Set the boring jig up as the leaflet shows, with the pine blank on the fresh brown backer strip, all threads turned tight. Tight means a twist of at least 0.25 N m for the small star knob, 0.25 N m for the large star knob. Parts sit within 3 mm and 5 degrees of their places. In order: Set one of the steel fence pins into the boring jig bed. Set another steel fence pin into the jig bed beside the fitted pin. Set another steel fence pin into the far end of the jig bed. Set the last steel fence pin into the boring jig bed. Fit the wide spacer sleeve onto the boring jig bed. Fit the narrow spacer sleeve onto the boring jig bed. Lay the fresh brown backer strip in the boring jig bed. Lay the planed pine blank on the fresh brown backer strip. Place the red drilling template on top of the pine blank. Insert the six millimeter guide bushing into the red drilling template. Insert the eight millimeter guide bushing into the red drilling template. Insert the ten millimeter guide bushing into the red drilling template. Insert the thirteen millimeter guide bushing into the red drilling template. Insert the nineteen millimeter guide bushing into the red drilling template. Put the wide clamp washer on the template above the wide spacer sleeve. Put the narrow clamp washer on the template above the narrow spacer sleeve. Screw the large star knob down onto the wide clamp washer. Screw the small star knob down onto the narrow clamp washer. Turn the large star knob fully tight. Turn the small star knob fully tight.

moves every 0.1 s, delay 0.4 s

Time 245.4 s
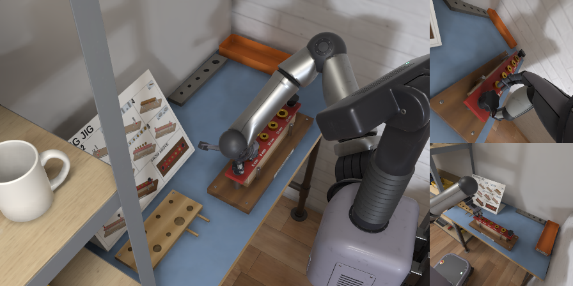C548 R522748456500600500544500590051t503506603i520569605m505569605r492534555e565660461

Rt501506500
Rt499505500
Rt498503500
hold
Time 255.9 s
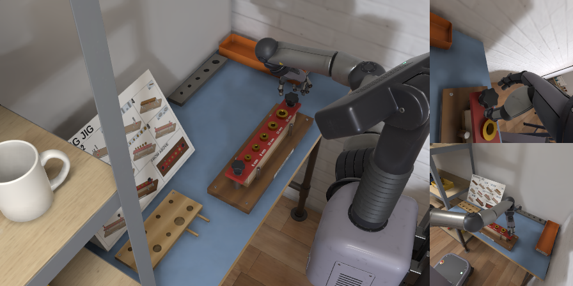C548 R564740521500600500599500514052t513507604i520571605m505572605r492534555e599688470

R461501456500475500500
R463501455500474500500
R465501454500474501500
R467501453499474501500
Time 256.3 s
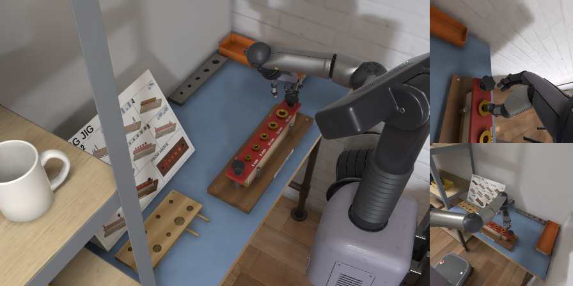C548 R553738511500600500593500536043t513513604i520568605m505568605r492534555e599687470

R469501453499474500500
R471501453499474500500
R473502452500475500500
R475502450499475500500
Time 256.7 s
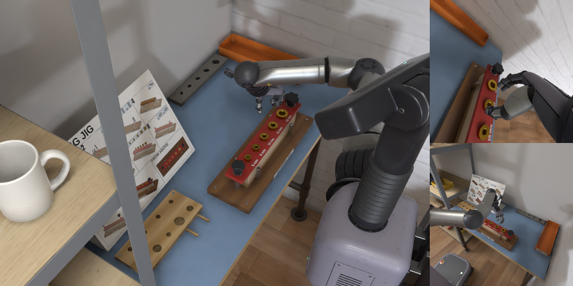C548 R541738497500600501579499562046t513510604i520569605m505569605r492534556e595683470

R477502449499475500500
R479501449499474500500
R481501449500474500500
R484501449500474500500
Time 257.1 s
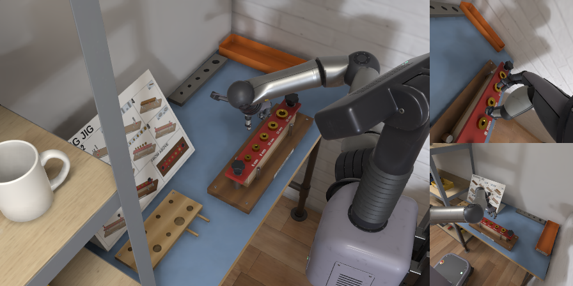C548 R531739482500600501558499581046t513510604i520569605m505569605r492534556e590678470

R486502451500476500500
R489507460499480500500
R492511472499486500500
R496510484
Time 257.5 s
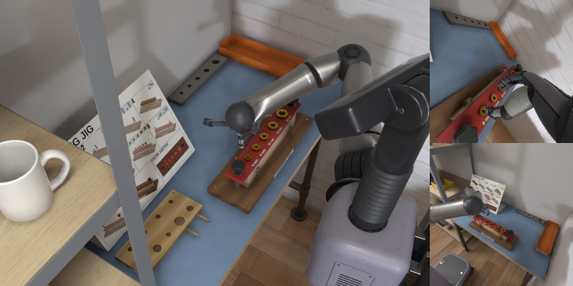C548 R524739466500600501532499595046t513510604i520569605m505569605r492534556e582672469

R498506492
hold
hold
hold
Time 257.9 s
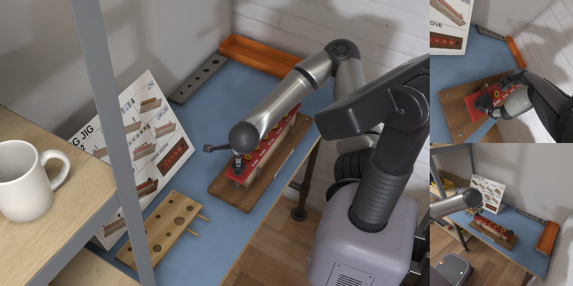C548 R521742454500600500511500599046t513510604i520569605m505569605r492534556e576669467

hold
R500505500
R500510500
R500514499e495507502
R500513499
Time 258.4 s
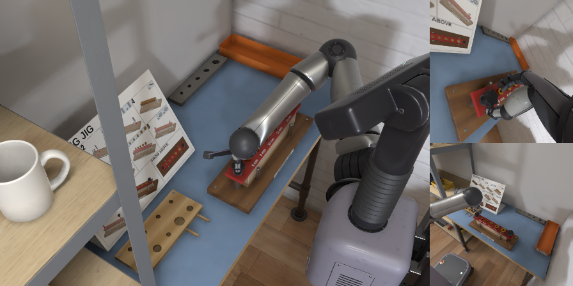C548 R521743452500600500510500599046t513510604i520569605m505569605r492534556e575669467

R500509499
hold
hold
Rt500505500i500496500m500496500
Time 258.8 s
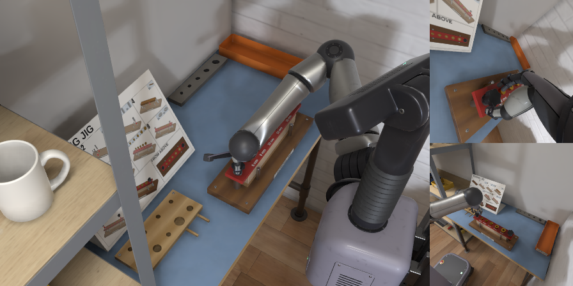C548 R521747453500600500510500599046t513510604i520569605m505569605r492534556e573670468

Rt500506500i500495500m500495500
Ri500495500m500495500
Rt500504500i500495500m500495500
Rt500504500i500495500m500495500
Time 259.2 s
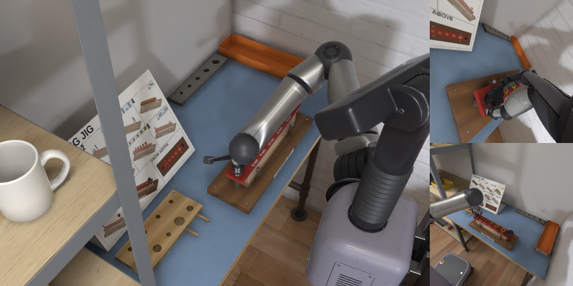C548 R521748453500600500510500599045t513511604i520568605m505568605r492534556e573671468

Ri500494500m500495500
Rt500501500i500499500m500498500
Rt501511498i499494499m500495499r500500499
Rt502524493i498488496m500490496r500500497
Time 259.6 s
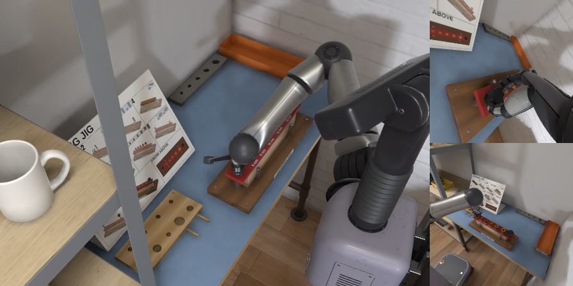C548 R521748453500600500510500599033t513516604i520562606m505562605r492534556e573671468

Rt503533488i498483495m499485494
R500499499500503501500t503531488r500500498
R500499499500518501500t503532488i498482495m499484494r500500498
R500499499500536500500r500500498
R500499499500549500500r500500498
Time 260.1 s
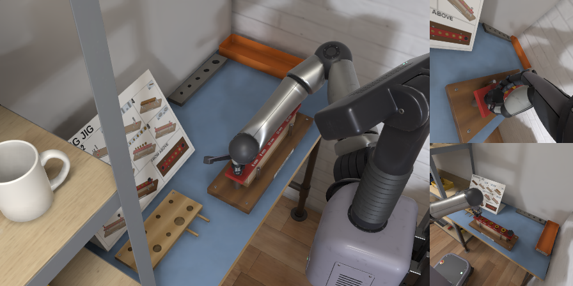C548 R521748453500600500510500599028t513519604i519560605m505560605r492534553e573671468

R500499498500555499500
R501499498501557500500t507532487r500500498
R501499498501555500500
R501499497500540500500
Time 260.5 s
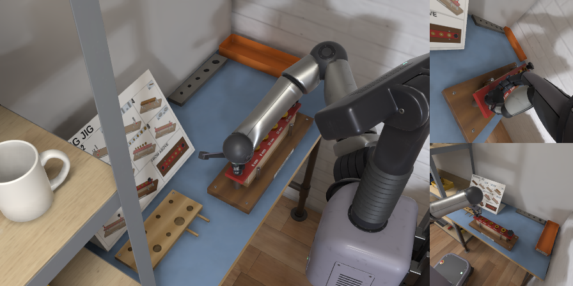C548 R520748453500600500539500592028t510519604i519559605m504560605r492534551e567670466

R501499497500523500500t510532487m500483493r500501498
hold
hold
hold
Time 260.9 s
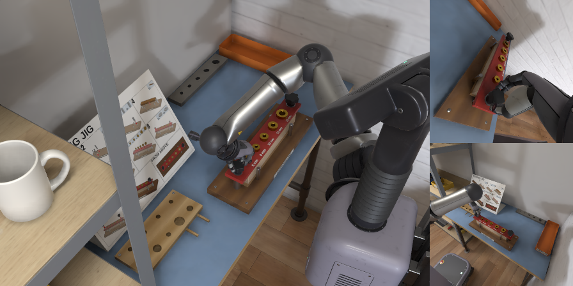C548 R520748453500600500584500555027t508519604i520558605m505561605r492534549e561671465

Rt512532487m499482493r500501499
R501499498500507500500
R501499498500519500500
R500499498500523500500
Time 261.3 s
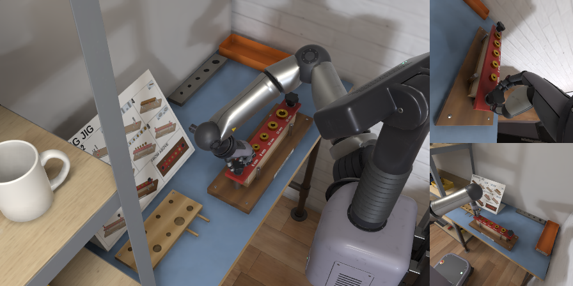C548 R520748453500600500588500548027t508520604i520558605m506561605r492535547e561671465

R500499498500518500500t513532487r500501500
hold
Rt515532487m498481493
hold
hold
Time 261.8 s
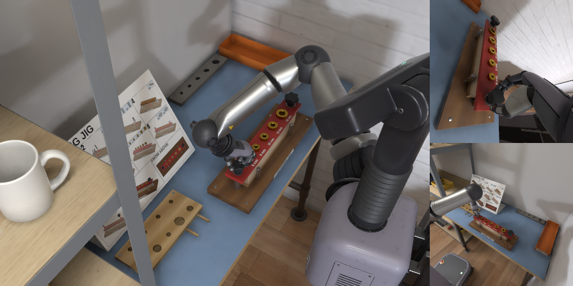C548 R520748453500600500595500533027t508520604i520558605m507561605r492536547e560672465

R500499498500514501500t515533486m497481492e503506503
R500499498500524501500
R500499498500524501500
R500499500500516500500t516533486i497482494m500484494
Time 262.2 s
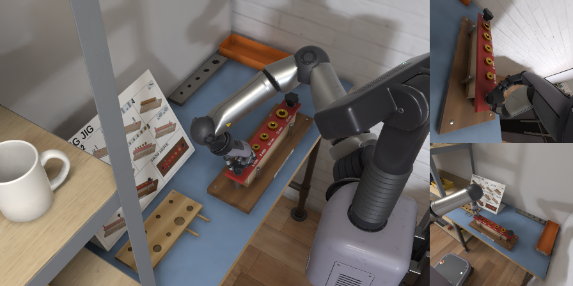C548 R521748453500600501596499528027t508519604i520558605m507561605r492537547e560672465

hold
hold
hold
Rt512525492i497486496m500490497
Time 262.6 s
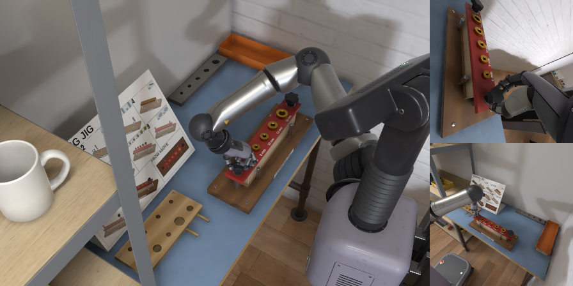C548 R521748452500600501600500509025t509520604i521559605m503558604r492537547e561674466

R499498501t505509498i499495499m500497499
Rt500499500i500501500m500501500
R500496500t501498500i500502500m500502500
R500485499t502497500i500503500m500503500
R502472498t502496500i500504500m500503500e508485498
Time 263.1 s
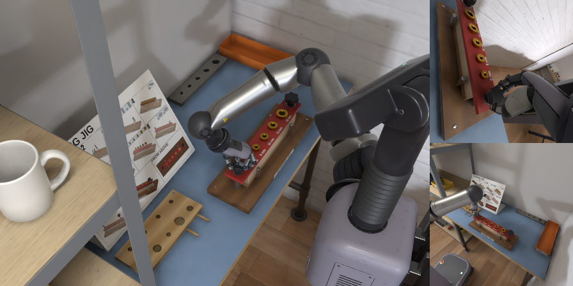C548 R521748452501600500600499505026t508520604i521559605m504558605r492537547e561674466

R505458495t503490500i499509500m501511500r500499504e512471493
R509451492t503492500i499507499m501508500r500497505e515461488
R511453490t503496500m501504500r500498505e515460486
R511461491i499501500m501500500r500499504e514466486
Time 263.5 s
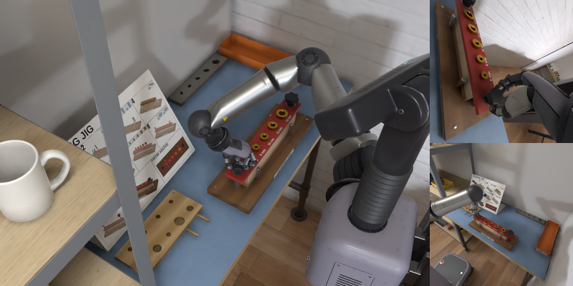C548 R521746453500600500600500504032t508516604i521562606m504561605r492537547e562672466

R507475493r500500504e509478490
R504487497
R501495498
hold
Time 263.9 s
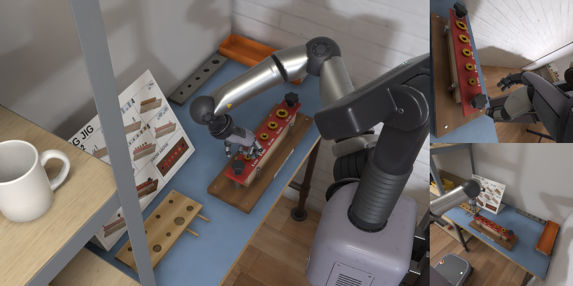C548 R523731451500600500600500505047t512509604i520569605m505569605r492534552e566660462

hold
hold
hold
hold
